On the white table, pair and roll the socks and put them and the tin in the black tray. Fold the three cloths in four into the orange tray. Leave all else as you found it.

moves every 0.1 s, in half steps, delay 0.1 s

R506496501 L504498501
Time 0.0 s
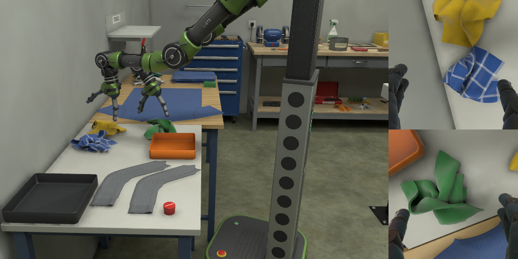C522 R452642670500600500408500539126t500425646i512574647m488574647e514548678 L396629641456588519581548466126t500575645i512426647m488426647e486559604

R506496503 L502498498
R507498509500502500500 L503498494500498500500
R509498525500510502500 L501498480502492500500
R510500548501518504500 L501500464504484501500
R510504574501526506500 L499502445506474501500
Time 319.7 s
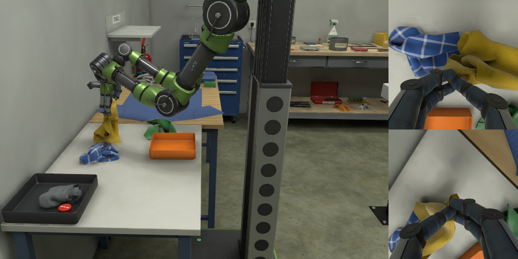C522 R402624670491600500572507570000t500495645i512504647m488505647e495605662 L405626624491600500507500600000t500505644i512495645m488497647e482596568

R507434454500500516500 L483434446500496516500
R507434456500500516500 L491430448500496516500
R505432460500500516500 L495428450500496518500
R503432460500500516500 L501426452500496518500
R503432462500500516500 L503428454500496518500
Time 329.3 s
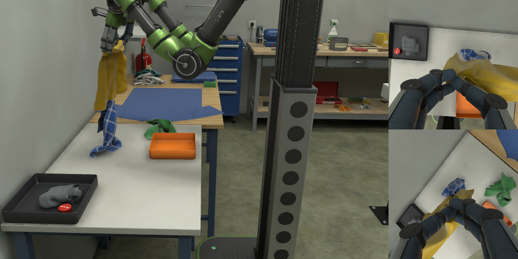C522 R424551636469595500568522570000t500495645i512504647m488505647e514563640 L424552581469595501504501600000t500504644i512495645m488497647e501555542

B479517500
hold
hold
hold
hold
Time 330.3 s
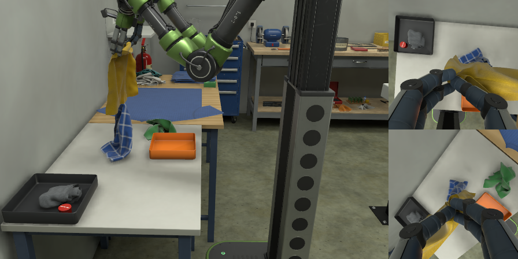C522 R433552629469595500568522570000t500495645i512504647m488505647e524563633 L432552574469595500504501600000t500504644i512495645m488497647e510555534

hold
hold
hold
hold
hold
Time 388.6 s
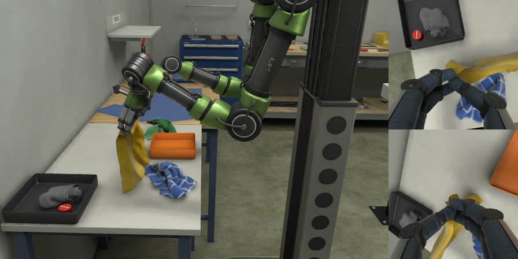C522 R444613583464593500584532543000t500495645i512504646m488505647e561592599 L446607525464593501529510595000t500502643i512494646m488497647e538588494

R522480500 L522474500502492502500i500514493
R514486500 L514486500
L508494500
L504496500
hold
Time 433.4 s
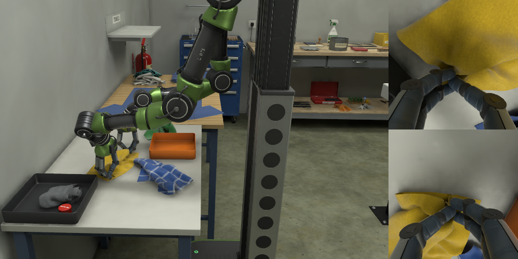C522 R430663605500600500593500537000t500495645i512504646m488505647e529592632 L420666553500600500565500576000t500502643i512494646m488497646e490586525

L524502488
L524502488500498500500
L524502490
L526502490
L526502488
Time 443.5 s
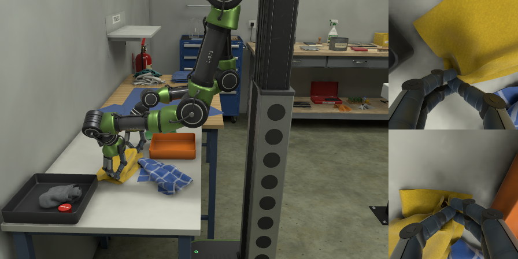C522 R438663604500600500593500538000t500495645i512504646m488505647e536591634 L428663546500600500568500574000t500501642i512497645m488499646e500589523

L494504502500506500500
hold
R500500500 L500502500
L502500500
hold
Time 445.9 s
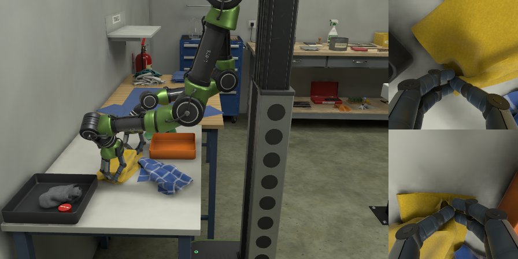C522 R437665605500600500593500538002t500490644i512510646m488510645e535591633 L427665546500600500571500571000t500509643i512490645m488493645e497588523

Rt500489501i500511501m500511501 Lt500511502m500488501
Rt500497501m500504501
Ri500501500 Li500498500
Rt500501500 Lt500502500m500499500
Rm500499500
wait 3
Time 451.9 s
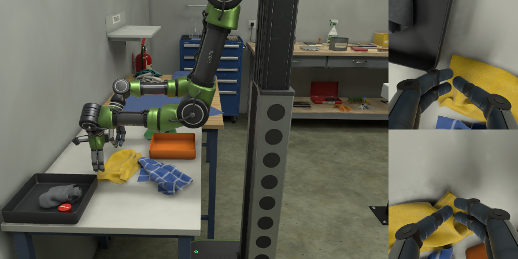C522 R418657603501600500535500594001t500491645i512509646m488509646e509591629 L413656548500600499484501599000t500508644i512492645m488491645e501589522

R494534494500490500500 L490534510500490500500t500505503
R496528494500492500500 L492528508500492500500t500506503
R498518496500494500500 L494518506
R500512498 L498510502i500499501
L500506500500498502500
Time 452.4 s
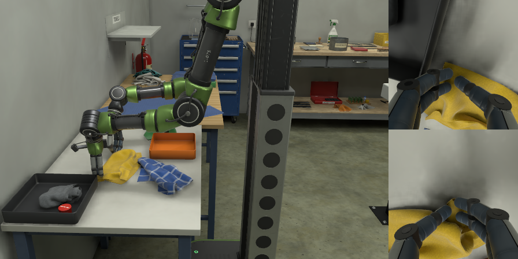C522 R416664601501600500528500596004t500489646i512510647m488510646e505590628 L410663551501600499476501597003t500511645i512491646m488490646e498588523

hold
Li500498501
hold
Li500497501
hold
L502500500502500500500
R502500500
R502502500 L502502498
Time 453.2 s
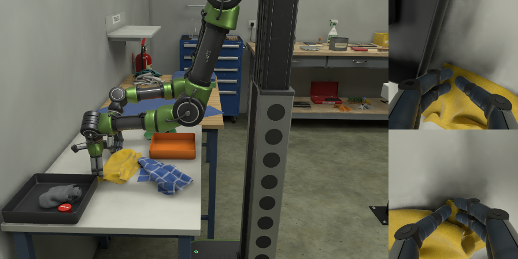C522 R416664601500600500528500596004t500489646i512510647m488510646e505590628 L410664551500600499476501597003t500511645i512491647m488490646e498588523

L502502498i500497500
R502502500 L502504498
R502502498 Li500496501
L502502498
hold
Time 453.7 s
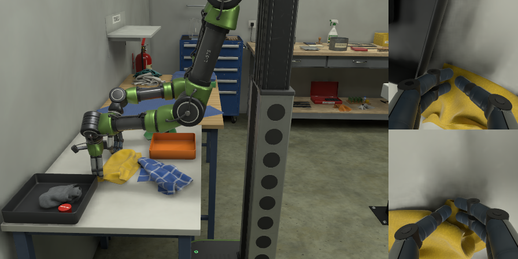C522 R416665601500600500528500596004t500489646i512510647m488510646e505590628 L410664551500600499476501597003t500511645i512491646m488490646e498588523

R500500500 Li500495501
R500502500 L502502498
hold
Li500496501
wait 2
R502500500
R502502500
R502504502500502500500 L500502496
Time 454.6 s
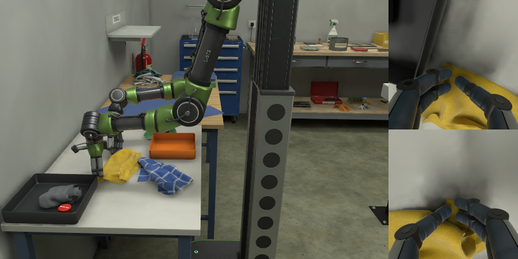C522 R416666601500600500528500596004t500489646i512510647m488510646e504590628 L410664551500600499476501597003t500511645i512490646m488490646e498588523

R500504506500504500500
R498504510500506500500
R496504514500506500500 L498504496
R496502516500508500500m500500501
R496502516500508500500t500499500 L496502496
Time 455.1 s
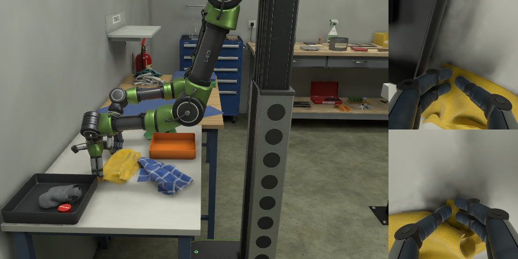C522 R415666603500600500531500595004t500489645i512510647m488510646e504590628 L410664551500600499476501597003t500511645i512490646m488490646e498588523

R496502516500508500500 L496500496i500497502
R496502516502508500500 L496500496
R496502518502508500500 L496500496
R496502518500510500500 L496500498
R496502518500510502500 L496500498i500498500
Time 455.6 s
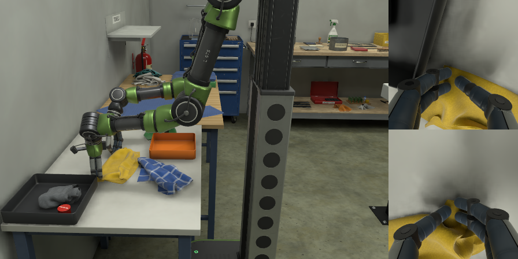C522 R414666606500600500537500593004t500488645i512510647m488509646e504590629 L409665551500600499475501597004t500511645i512489648m488490646e497588523

R496502518500510502500 L496500498
R496502516502508500500m500502501 L496500498
R498502514500506500500 Li500498500
R498502512500504500500m500503501 L498502498
R500502508500504500500 Li500498500
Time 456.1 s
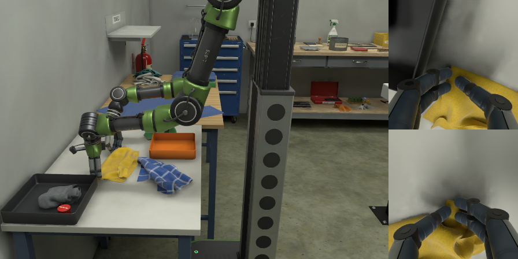C522 R413666610500600499542500591004t500488645i512510647m488509646e504590629 L408665551500600499475501597003t500511645i512490647m488490646e496588523

Rt500501500
Rm500503501
hold
Rm500503501
Rm500503501
Rt500500501
Rm500503501 Li500496500
L500500498
L500498498i500496501
L500496502
L500494506
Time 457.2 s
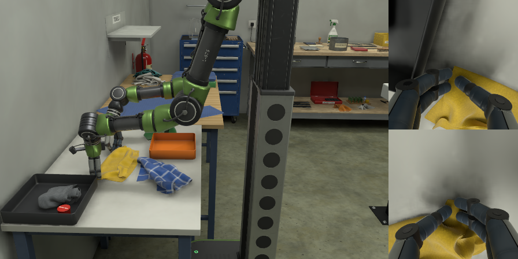C522 R413666611500600499544501590004t500489646i512510647m488511647e505590630 L408665551500600499475501597003t500511645i512490646m488490646e496588523

Rt500499500 L502494512
L502494516i500501500
Rm500501501 L502496516i500502500
L502496514
L500498510
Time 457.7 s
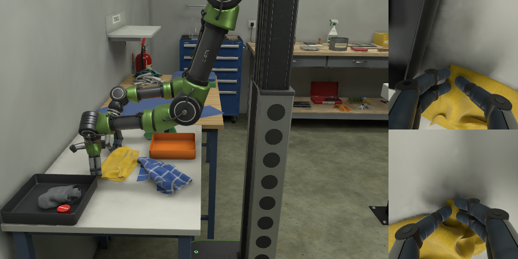C522 R413666610500600500544500590004t500489646i512510647m488511647e505590630 L408664553500600500476500597004t500511645i512488647m488490646e496588524

Rt500499500
hold
Rm500501501
Rt500499500
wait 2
Rm500501500
L502500502
hold
L504502502
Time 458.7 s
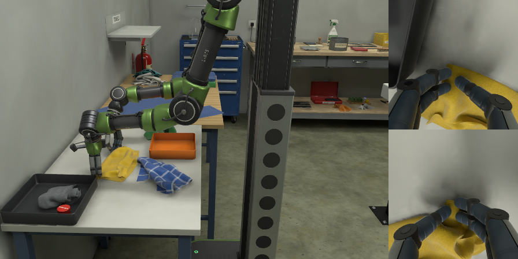C522 R413666611500600500544500590004t500489645i512510647m488510646e505590630 L408664554500600500476500597004t500511645i512489647m488490646e495588524

L504504502
L504504502498500500500
hold
Rm500501501
L502500500
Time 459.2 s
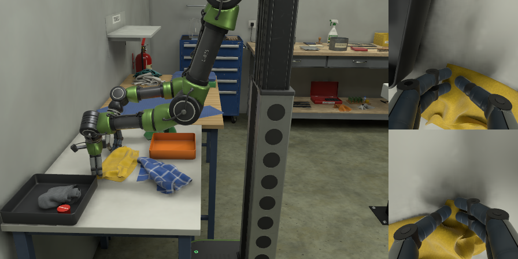C522 R413666611500600500544500590004t500489645i512510647m488510646e505590630 L408665555500600499476501597004t500511645i512489647m488490646e495588524

hold
Rt500500501
hold
Li500501500
Lm500500501
L500500500
L500502500
Rt500499500 L500504500
R502504500 L502504500
L502504500
Lm500499500
L502504500
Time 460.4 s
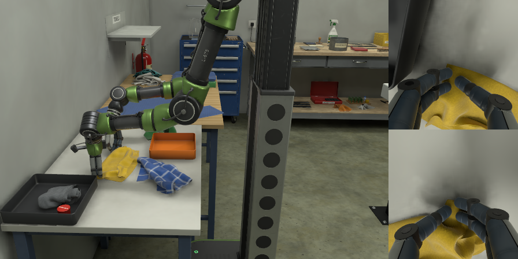C522 R413666611500600500544500590004t500489646i512510647m488510647e504590630 L408666555500600499475501597003t500511645i512490647m488491647e495587524

hold
R502502500 Li500500499
hold
hold
Rm500501500 Li500499500
Lt500501500
hold
Lm500499501
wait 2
R502504502 Lm500498501
Lt500501501
R502502506500496500500t500499500m500500501
R500502508502494500500 L502504500
R500504512502492500500
R498504514502490500500
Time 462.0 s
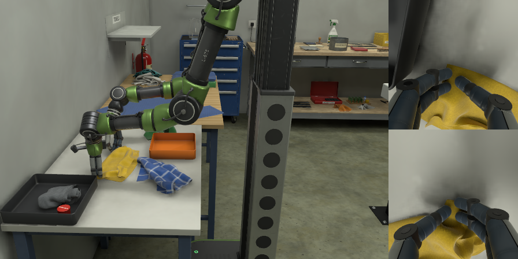C522 R413666611500600500542500591004t500488645i512510647m488509647e504589630 L408666555500600499475501597004t500511646i512490646m488490646e495587524

R500502516500490500500
R498502518500490500500
R500504518500490500500m500503500 L502502500
R498504518500490500500
R500504516500488500500m500503501 L502504500
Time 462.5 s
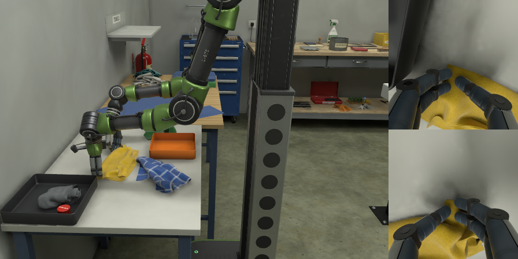C522 R412666615500600500535500594004t500488645i512510647m488509646e502589631 L408666555500600499475501597004t500511646i512490646m488490646e495587524

R500502516502490500500t500501500m500503501
R500502514502490500500
R500504514502492500500
R500504510500494500500t500500501 Lt500501500
R502504506500496500500t500500501 L502502500m500498501
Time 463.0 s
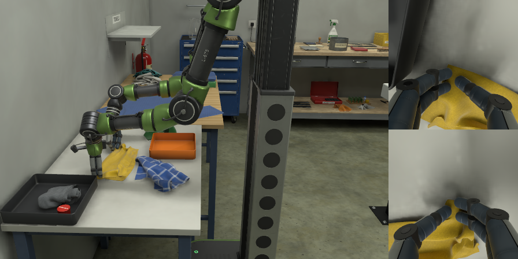C522 R411666617500600500529500596004t500489645i512510647m488510646e500589631 L408666555500600499475501597004t500511646i512490646m488490646e495587524

Rm500502502
Lm500498502
R504504502
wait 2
Rt500492500i500507500m500511501 L502502500t500508500i500491501m500488501
R502500500t500481500i500516500m500522500 L502498500t500517500i500483501m500477500
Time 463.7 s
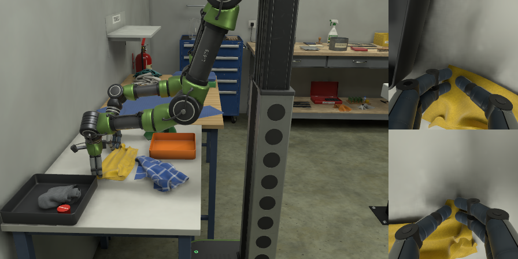C522 R411666618500600500527500596005t500488646i512511647m488510647e500589631 L408665555500600499476501597007t500513646i512488646m488490647e495587525

R504494500t500476499i500517500m500527499 L502492502t500516500i500484500m500473499
R504484500t500478499m500526499 L502482502i500489500m500475499
R504474498t500492499m500514499 L504470504m500491499
R502466498t500502500m500498500 L508464506m500503500
R500466490500498498500t500506501m500492501 L518466512500498502500m500509501
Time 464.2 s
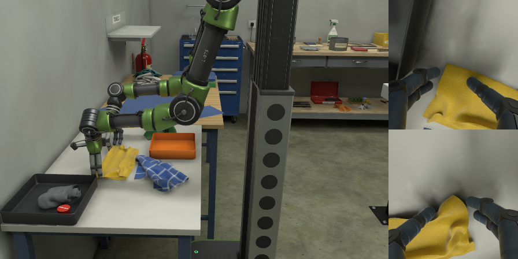C522 R411663618500600500527500596051t500465645i512527647m488537646e501589631 L408662555500600499476501597043t500529646i512473647m488463646e496588524

R496470482500494494500m500491501 L526472518498496506500
R489476468502490490500t500503500 L538480527496494508500m500504500
R487480458502488486500 L547484533494492510500
R485484450502486484500 L553488539494490510500
R483486446500484484500 L557488539494490510500
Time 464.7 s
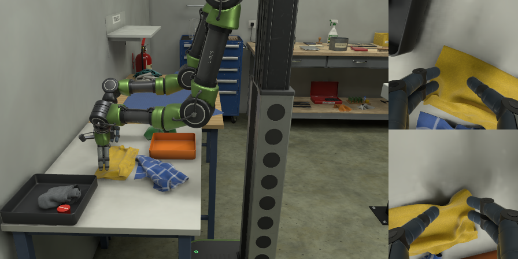C522 R410658613506600501522498598040t500471645i512528647m488528647e497588630 L415657560495600496472502596039t500529646i512473647m488472647e504590524

R483486442500484484500 L557490541494490510500
R485488442500486486500 L555490541494490510500
R491494442502490488500 L553492543496492510500
R495500442500492492500 L547496545496494508500
R499506442 L539502551498496506500
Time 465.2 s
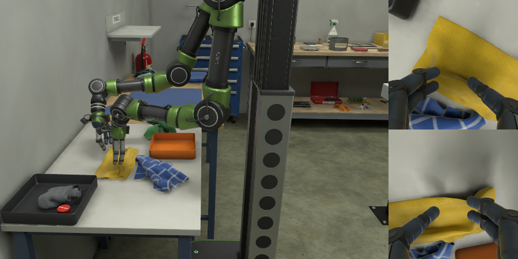C522 R407656601516599503512495599040t500471645i512528647m488528647e485583626 L426655569488599491465504594039t500529646i512473647m488472647e516591523

R503510442500498498500 L531506555
R505512444 L525512560500498502500
R505514450 L521514558
R505516460 L517518548
R504520472 L513520536
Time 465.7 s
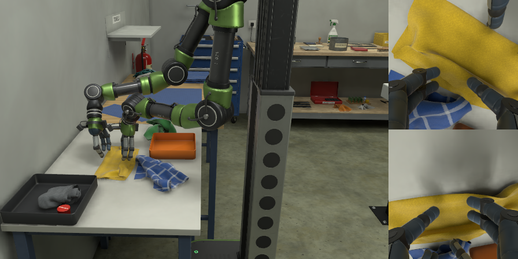C522 R407658589518598504510494599040t500471645i512528647m488528647e481581622 L432658581486599490463504593039t500529646i512473647m488472647e518592523

R502520484 L508522522
R502518494 L506522512
R502512498 L502516504
R502508500
L502504500
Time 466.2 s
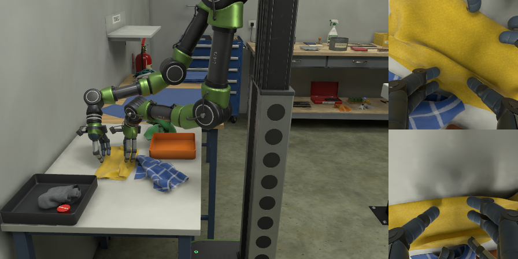C522 R407662586518598504510495599040t500471645i512528647m488528647e480580620 L433662585486599490463504593039t500529646i512473647m488472647e516591524

hold
L502500500
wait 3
R504500500500500498500 L500500500
R504502498500500496500 L498502500498502504500
R506504498500500492500 L498506500496504506500
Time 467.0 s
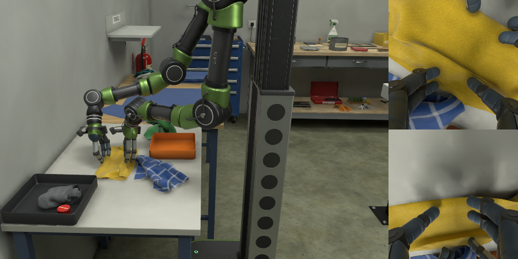C522 R407663586518598503510495599040t500471645i512528647m488528647e479580620 L433662585486599490463504593039t500529646i512473647m488472647e516591525

R506504498 L498506500494504506500
R506506500500500494500 L498508500
R506504500 L498506500
L500504500498500502500
hold
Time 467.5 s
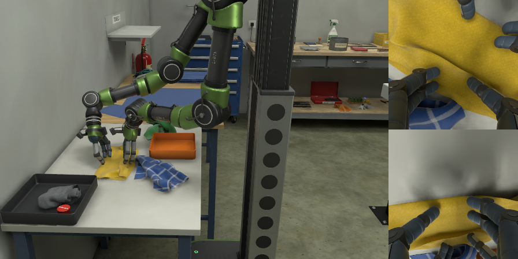C522 R408664586523597503510494599040t500471645i512528647m488528647e477578619 L432664585483598488465506593039t500529646i512473647m488472647e516591525

hold
hold
R502500500
R502504500 L500502500
R502508500 L500506500
R504510500 L500506500
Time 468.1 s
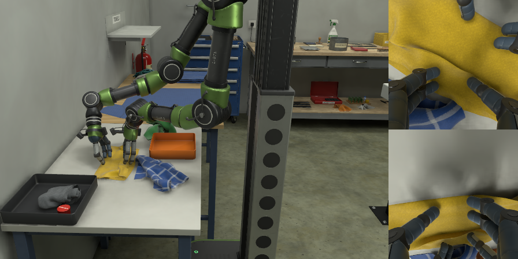C522 R408664586523597503510494599040t500471645i512528647m488528647e477578619 L432664585483598487465506593039t500529646i512473647m488472647e516591525

R504508500 L502504500
hold
R502502500 L502504500
Rt500499501
Ri500500499 L502506498
